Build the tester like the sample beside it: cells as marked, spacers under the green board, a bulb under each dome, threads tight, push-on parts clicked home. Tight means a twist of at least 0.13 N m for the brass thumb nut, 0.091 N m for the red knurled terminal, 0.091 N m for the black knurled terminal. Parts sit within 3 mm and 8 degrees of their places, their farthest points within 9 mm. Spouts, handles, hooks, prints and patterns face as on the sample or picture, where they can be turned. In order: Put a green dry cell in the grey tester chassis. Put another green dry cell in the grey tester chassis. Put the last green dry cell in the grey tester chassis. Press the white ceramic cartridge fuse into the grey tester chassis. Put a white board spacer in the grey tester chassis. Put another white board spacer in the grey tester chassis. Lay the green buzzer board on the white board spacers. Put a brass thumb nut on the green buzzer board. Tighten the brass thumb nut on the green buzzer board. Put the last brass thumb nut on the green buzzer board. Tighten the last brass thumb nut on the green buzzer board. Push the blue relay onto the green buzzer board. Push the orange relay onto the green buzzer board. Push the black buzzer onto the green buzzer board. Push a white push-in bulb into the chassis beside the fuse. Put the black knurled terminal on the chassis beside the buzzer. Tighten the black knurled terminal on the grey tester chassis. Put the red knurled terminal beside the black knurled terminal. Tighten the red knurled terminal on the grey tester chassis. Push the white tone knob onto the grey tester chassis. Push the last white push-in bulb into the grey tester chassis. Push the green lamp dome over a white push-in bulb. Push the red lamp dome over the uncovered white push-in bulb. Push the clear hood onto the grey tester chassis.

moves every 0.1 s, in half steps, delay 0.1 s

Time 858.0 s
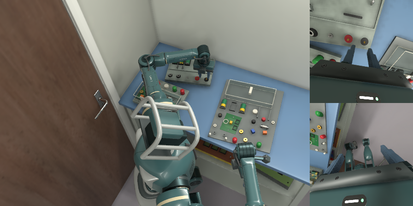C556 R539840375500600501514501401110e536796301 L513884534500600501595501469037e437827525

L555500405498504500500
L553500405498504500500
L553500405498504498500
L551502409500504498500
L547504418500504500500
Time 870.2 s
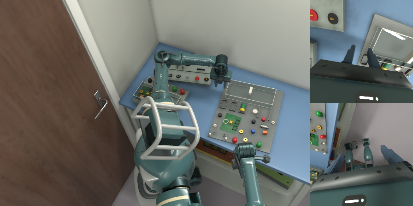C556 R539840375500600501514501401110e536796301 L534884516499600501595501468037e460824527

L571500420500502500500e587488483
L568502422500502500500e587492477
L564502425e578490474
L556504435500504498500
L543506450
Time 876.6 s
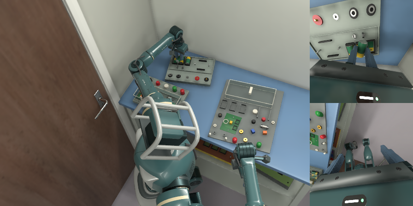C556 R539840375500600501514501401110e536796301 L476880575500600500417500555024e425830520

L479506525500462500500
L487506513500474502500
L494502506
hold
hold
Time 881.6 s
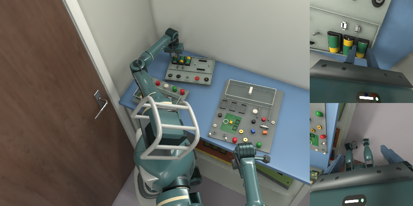C556 R539840375500600501514501401110e536796301 L470890581500600500403500526030e426830521

L502480494
L513472483500502500500
L530472466500508500500
L551480445500516500500
L564490429500524500492
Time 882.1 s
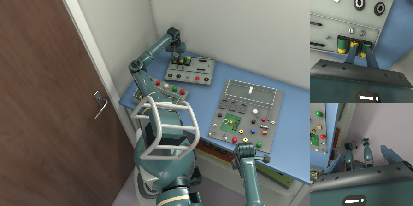C556 R539840375500600501514501401110e536796301 L475884576500600500404500530030e424830520

L570498422500530500500e506506502
L575500418498532500500
L575500418498532500500
L575500416498532500500
L575500416500532500500
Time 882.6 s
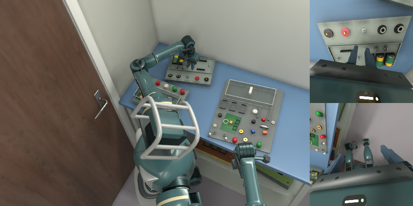C556 R539840375500600501514501401110e536796301 L494884554500600500416500555022e426830521

L575500418500532500500
L575502418498530500500
L575500418498530500500
L575500418500532500500
L575500418500532500500
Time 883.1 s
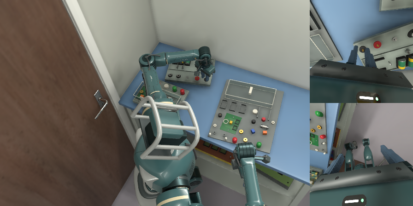C556 R539840375500600501514501401110e536796301 L514884532499600500436499577022e438826525

L575500418500532500500
L575500418498532498500
L575500418498532498500
Re500500502 L575500418500530500500e591480493
L575500418500530500500e593476487
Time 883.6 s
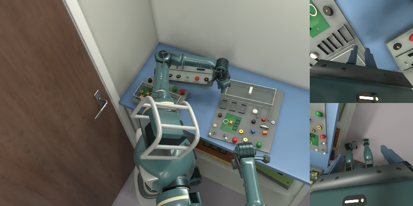C556 R539840375500600501514501401110e536796301 L534884510499600500461500592022e459823527

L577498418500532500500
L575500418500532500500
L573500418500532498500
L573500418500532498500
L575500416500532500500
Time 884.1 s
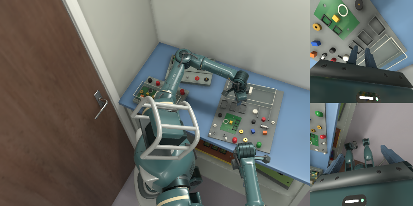C556 R539840375500600501514501401110e536796301 L555884488499600501490499600022e485818521

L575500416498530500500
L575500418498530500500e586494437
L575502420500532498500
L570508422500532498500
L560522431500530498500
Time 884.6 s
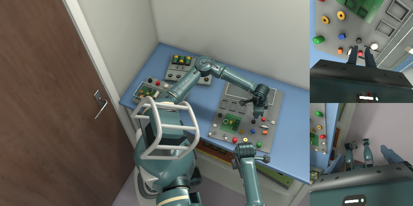C556 R539840375500600501514501401110e536796301 L575884466499600500520500598022e509818505

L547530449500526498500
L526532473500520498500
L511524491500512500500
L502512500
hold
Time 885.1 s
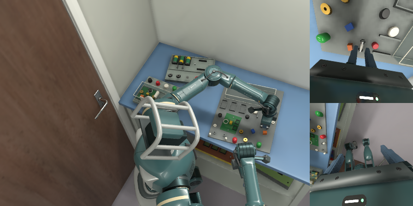C556 R539840375500600501514501401110e536796301 L583891456499600501537500593022e520822493

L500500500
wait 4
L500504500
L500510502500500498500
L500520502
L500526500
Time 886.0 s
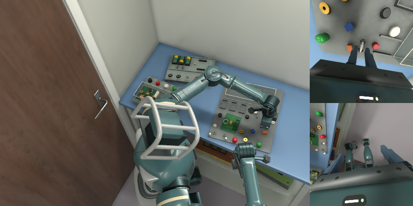C556 R539840375500600501514501401110e536796301 L583892456500600501537499593022e520823493

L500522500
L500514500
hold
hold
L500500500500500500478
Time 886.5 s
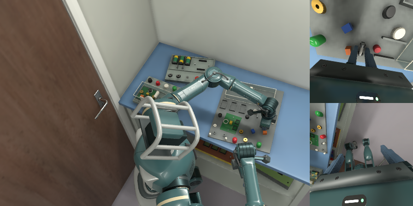C556 R539840375500600501514501401110e536796301 L583897456500600501537499593022e520825493

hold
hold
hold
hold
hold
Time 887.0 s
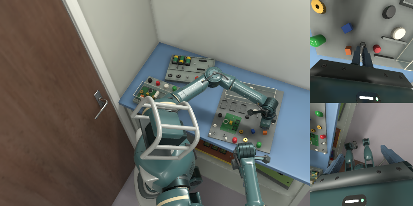C556 R539840375500600501514501401110e536796301 L583897456500600501537499593008e520825493

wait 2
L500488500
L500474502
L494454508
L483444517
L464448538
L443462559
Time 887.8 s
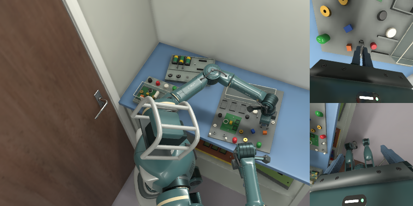C556 R539840375500600501514501401110e536796301 L581888458500600501537499593008e518821496

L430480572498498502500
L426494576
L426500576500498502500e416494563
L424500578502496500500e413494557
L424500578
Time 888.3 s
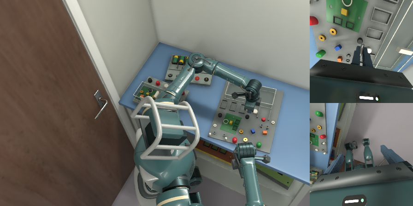C556 R539840375500600501514501401110e536796301 L564883477500600500536500593008e499818513

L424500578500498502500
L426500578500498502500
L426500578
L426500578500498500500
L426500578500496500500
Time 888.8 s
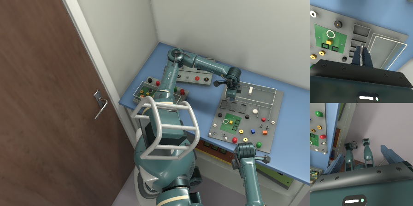C556 R539840375500600501514501401110e536796301 L543883498500600500534500594008e473820525

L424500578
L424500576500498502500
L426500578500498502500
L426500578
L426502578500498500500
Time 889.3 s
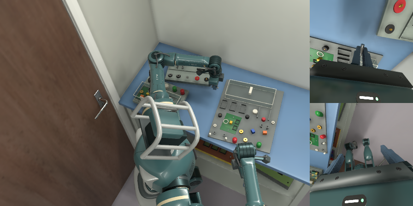C556 R539840375500600501514501401110e536796301 L523883518500600500531500595008e448824527

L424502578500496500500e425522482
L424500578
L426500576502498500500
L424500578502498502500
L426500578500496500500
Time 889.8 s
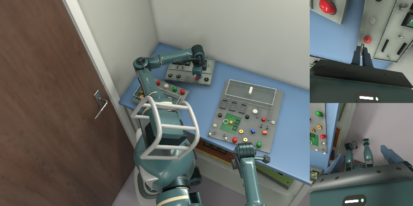C556 R539840375500600501514501401110e536796301 L502883539500600500529500596008e429829522

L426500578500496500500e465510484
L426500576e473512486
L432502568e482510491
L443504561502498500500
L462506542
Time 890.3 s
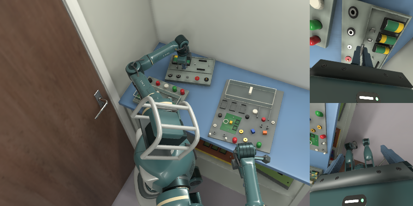C556 R539840375500600501514501401110e536796301 L482883559500600499527501596008e420831518

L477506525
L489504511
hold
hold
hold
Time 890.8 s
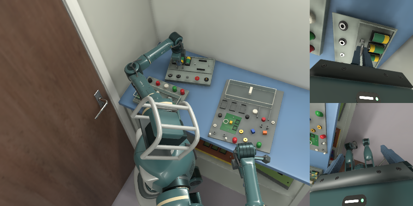C556 R539840375500600501514501401110e536796301 L476884566500600500526500596008e419831517

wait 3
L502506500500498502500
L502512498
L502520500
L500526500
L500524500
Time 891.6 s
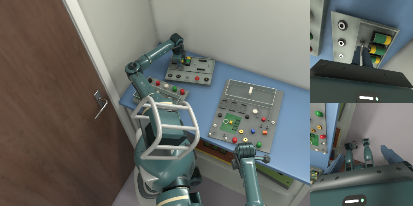C556 R539840375500600501514501401110e536796301 L477887566499600500526500597008e419831518

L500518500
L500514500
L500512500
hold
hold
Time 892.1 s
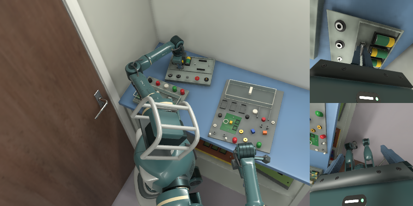C556 R539840375500600501514501401110e536796301 L477891566499600501526500597008e420831518

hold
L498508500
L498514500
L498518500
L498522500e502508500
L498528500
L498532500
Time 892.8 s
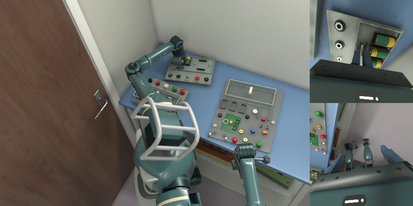C556 R539840375500600501514501401110e536796301 L477891566500600501526499597008e420831518

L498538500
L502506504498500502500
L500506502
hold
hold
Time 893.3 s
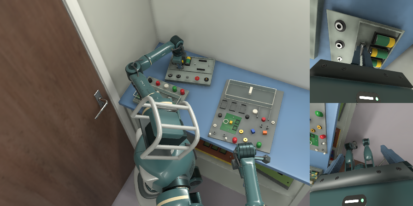C556 R539840375500600501514501401110e536796301 L477891566500600500526500597008e420831518

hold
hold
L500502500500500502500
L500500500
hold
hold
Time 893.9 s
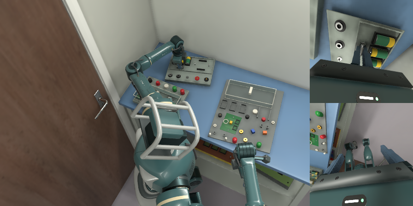C556 R539840375500600501514501401110e536796301 L477891566499600500526500597008e420831518

hold
L500500500500500500510
L500500500500500500507
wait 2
L500496500
L500490500
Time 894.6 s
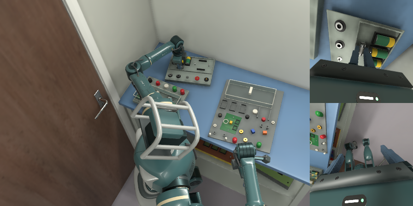C556 R539840375500600501514501401110e536795301 L477891566499600500526500597015e420831518

L500486500
L500486500
L500490500
hold
hold
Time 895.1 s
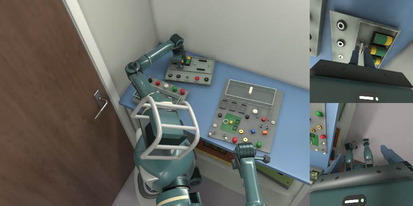C556 R539840375500600501514501401110e536795301 L477888566499600500526500597015e420831518

L500500500
hold
L500500500500500500485
hold
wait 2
L500502498
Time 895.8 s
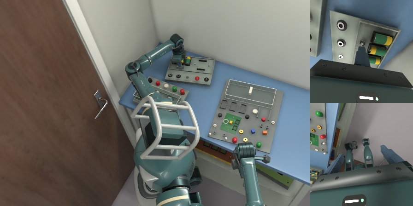C556 R539840375500600501514501401110e536796301 L477888566499600500526500597000e420831518

L498506498
L498510500
L500512500
L500512500
hold
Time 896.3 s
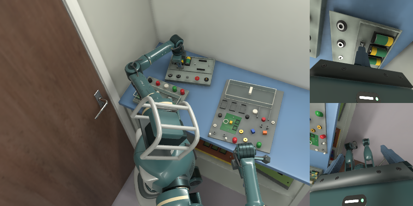C556 R539840375500600501514501401110e536795301 L476889566499600500525500597000e419831518

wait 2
L500512500
L500518500
L500522500
L500526500
L500526500
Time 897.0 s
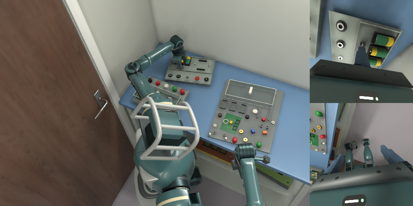C556 R539840375500600501514501401110e536796301 L476890566499600500526500597000e419831518

L500530502
L500536502
L500540502
L500546500
L500550500
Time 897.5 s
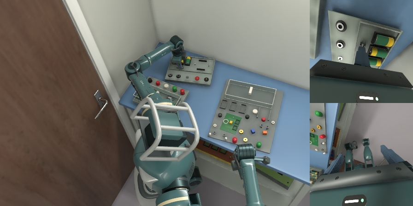C556 R539840374500600501514501401110e536795301 L476890566500600501525499597000e420830518

L500556502e506510502
L502508504
L502510508498500500500
L504510506
hold
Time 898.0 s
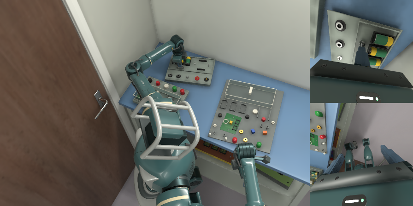C556 R539840375500600501514501401110e536796301 L477890566499600500526500597000e420831518

hold
hold
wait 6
L500508504
L500498504
L502488500500500500528
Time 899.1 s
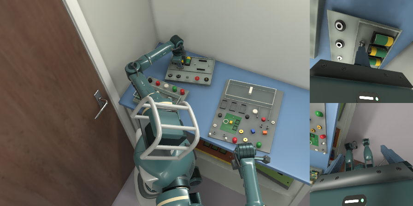C556 R539840375500600501514501401110e536795301 L477890566500600501526499597000e420831518

L515476489
L529470476
L550478457
L567488440
R500502500 L578496430
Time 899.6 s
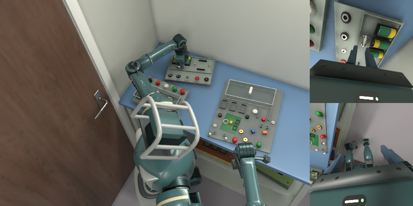C556 R539839375500600501514501401110e536795301 L483885561500600501525499597028e421830519

L580500428
L582500426
L582500426
L582500426
L582502428
